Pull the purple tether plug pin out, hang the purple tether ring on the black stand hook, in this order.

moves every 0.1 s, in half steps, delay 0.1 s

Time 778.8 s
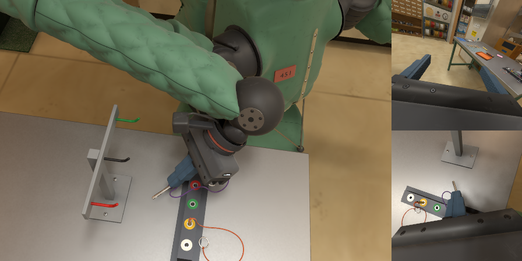C559 R498659320444580477462500593000e416596388 L683615310448507415415495552110e744706431

R500498502
hold
hold
hold
hold
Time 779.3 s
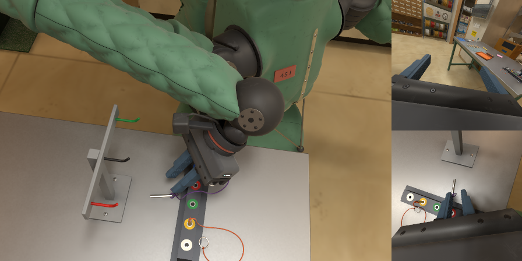C559 R498659320444580477462500593020e416596387 L683615310448507415415495552110e744706431

hold
hold
R509482506501504494500
R518468512503508484500
R531464519503514476500
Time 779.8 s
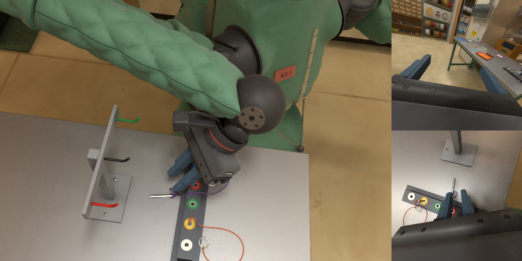C559 R499657321447582479464500593020e417596388 L683615310448507415415495552110e744706431

R540472523504518470500
R549486527507520469500
R553500530507520467500
R554508532507520467500
R553512530507520467500
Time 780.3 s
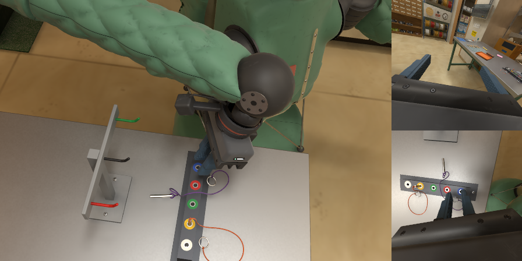C559 R512654327470595491482504598020e416596390 L683615310448507415415495552110e744706431

R546520524507520469500
R539528517507520469497e480528477
R529532508506516471500
R520530504505512477500
R511518505503508486500
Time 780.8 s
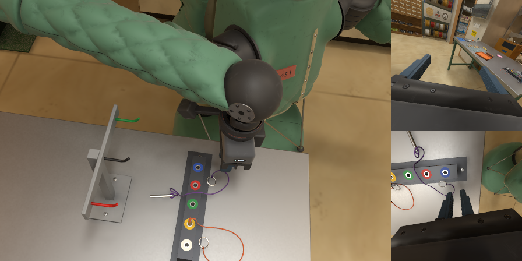C559 R523661331496600500499500600017e412602387 L683615310448507415415495552110e744706431

hold
hold
hold
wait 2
R497502497498508500500
R492506492498516500497
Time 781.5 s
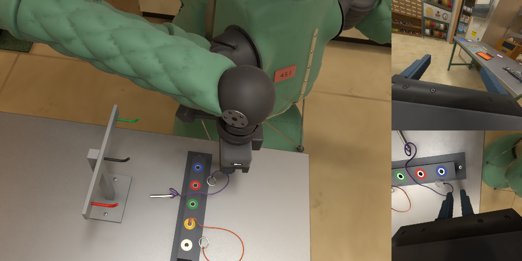C559 R523662331500600501501499600017e410605386 L683615310448507415415495552110e744706431

R490508492500520500500
R492508492500518500500
R495508497498512500500
R498506500
R502504502
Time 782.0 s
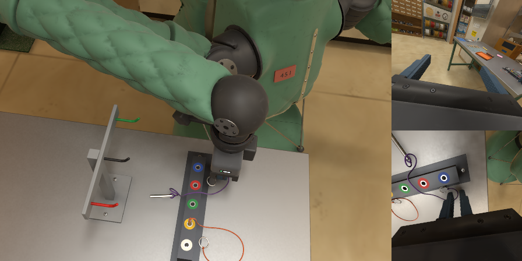C559 R521665329500600500516500599014e411603390 L683615310448507415415495552110e744706431

R504502501
hold
R506502501500500500486
hold
hold
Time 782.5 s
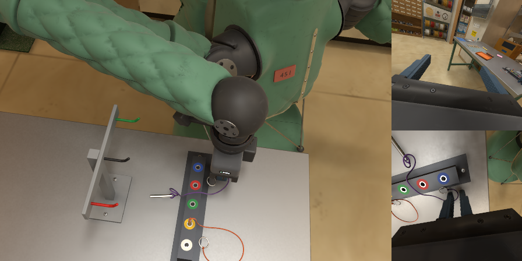C559 R521666329500600500517500599014e411602390 L682615310448507415415496552110e744706431

hold
hold
hold
hold
R500488502500500502500
